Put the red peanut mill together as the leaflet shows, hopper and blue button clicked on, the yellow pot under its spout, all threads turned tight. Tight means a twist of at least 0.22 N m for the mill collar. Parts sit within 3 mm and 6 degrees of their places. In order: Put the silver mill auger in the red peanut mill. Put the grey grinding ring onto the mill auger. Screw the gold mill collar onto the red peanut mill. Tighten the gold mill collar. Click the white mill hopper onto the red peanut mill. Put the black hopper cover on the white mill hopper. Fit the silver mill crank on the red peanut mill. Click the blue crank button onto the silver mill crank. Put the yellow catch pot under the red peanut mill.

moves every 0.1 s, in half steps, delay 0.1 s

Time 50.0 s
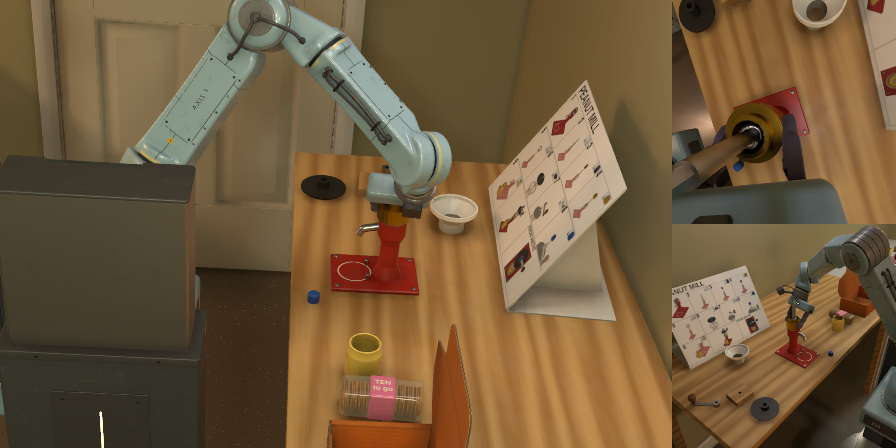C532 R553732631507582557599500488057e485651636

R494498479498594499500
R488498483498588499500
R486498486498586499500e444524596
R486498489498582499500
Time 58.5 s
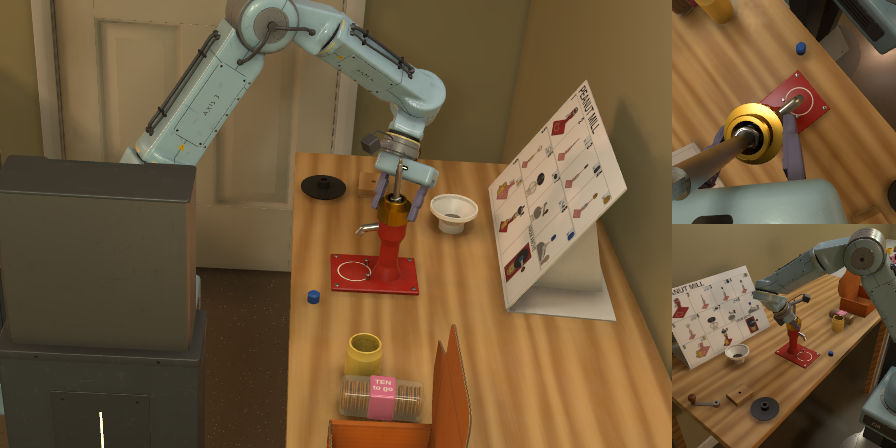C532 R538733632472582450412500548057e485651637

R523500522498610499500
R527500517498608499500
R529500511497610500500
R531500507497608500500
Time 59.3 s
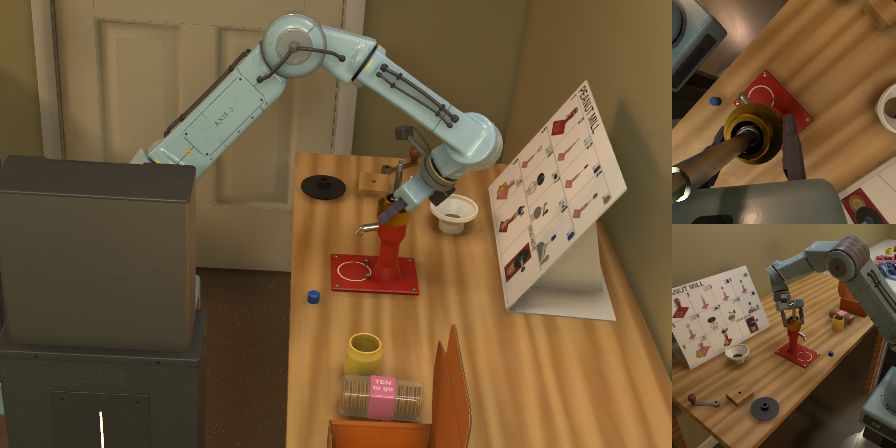C532 R549733636456582536562499578057e499660632

R521500481497610500500
R518500478499610502500
R512498476499610502500
R506498474499608502500
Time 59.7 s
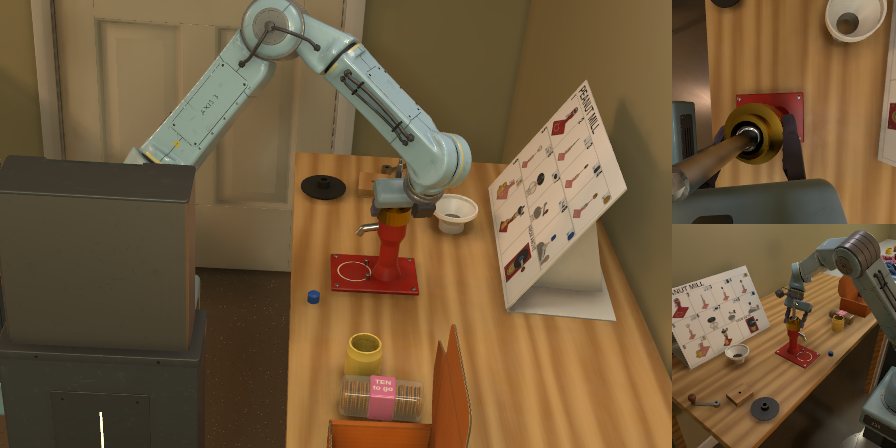C532 R553733632497582557600499507057e492655635

R500498474499606502500
R495498478499602502500e437494570
R491496480499598502500e439508587
R487496484500594500500e443524603
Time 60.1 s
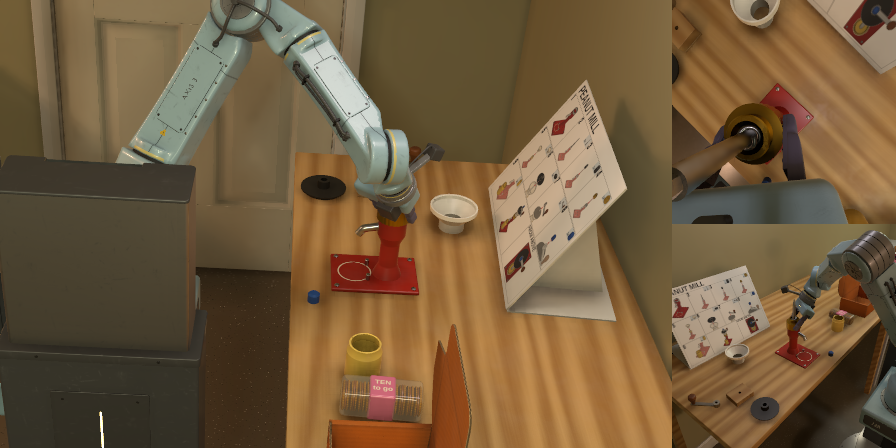C532 R552733626538582543575500434057e479651646

R486496486500590500500
R485496490498584499500
R484494494498580499500
R484494497498578499500
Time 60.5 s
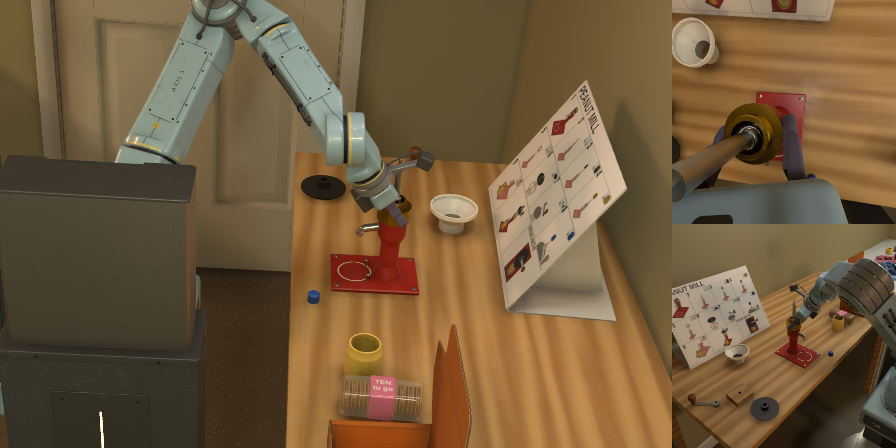C532 R548734623556582512519501402057e468660670

R484494500498574499500
R485494503497568497500
R486494504497556497500
R491494505497542497500
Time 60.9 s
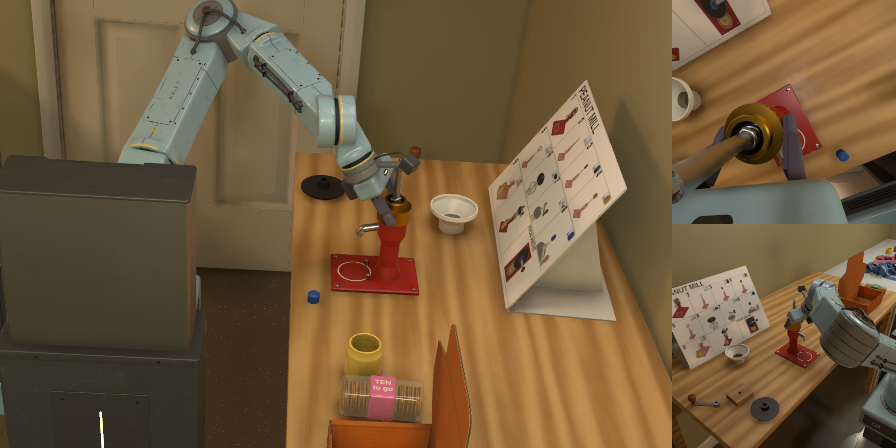C532 R544734623554582482466501406057e463680691

R496492505496524499500
hold
hold
R500500500500500500500
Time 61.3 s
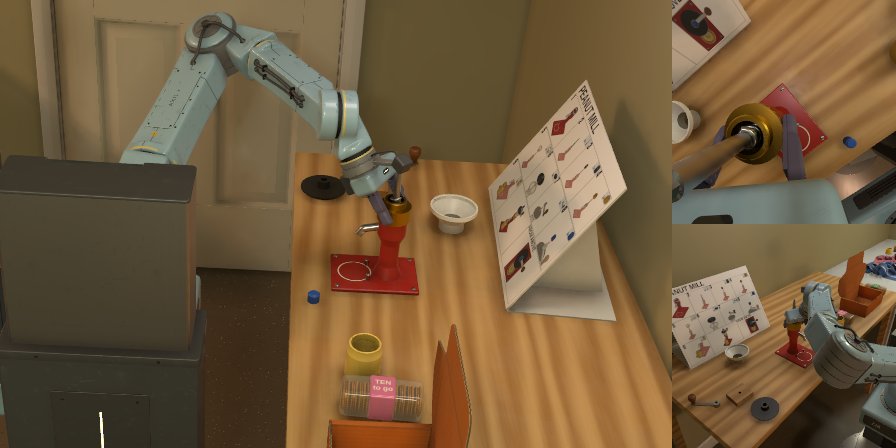C532 R543734623550582473452501412057e462690697

hold
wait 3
R500500500500500500510
hold
hold
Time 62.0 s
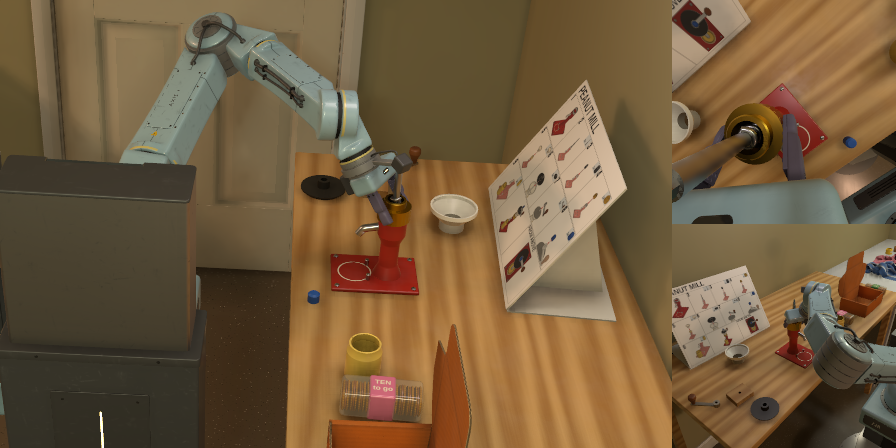C532 R543734623550582473452501412059e463690697

hold
R501498498499492502500
R504496495497478500500
R508494494498462499500
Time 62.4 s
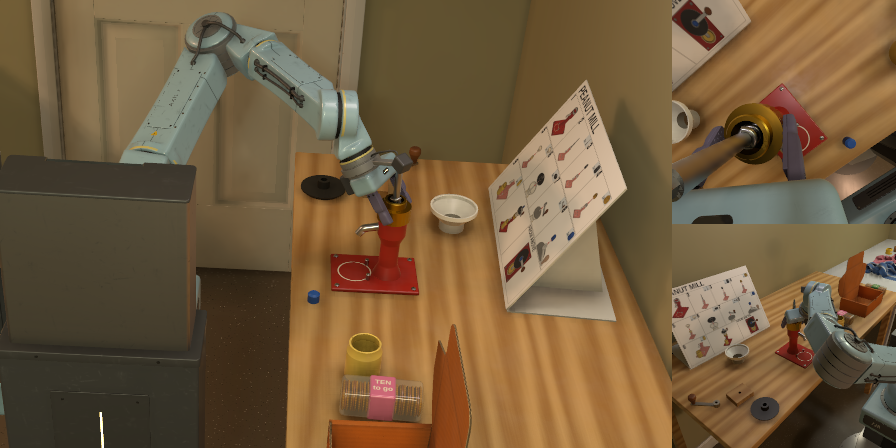C532 R543734623551582474454500411068e463689697

R514498496500446500500
R518500497502436501500
R521500499500428500500
R522500505499424502500
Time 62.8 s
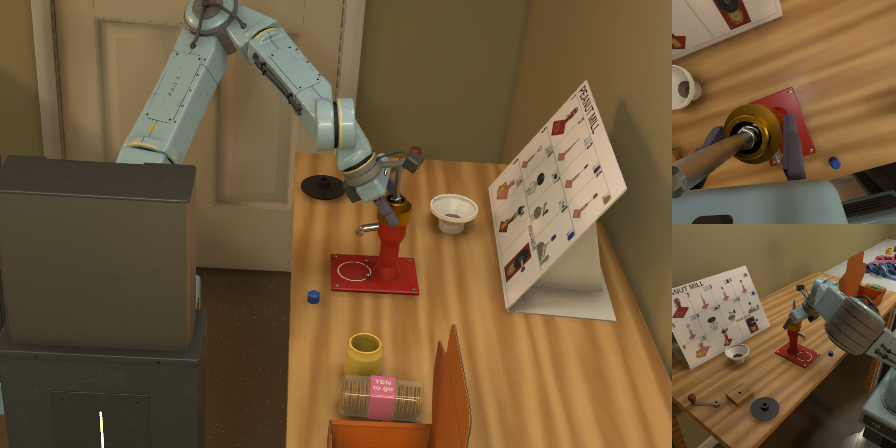C532 R546733622557582490483500401068e464671684

R522500508500420503500
R523500513502412501500e547440380
R522498518500404500500e562474409
R518500522500400500500e568494421
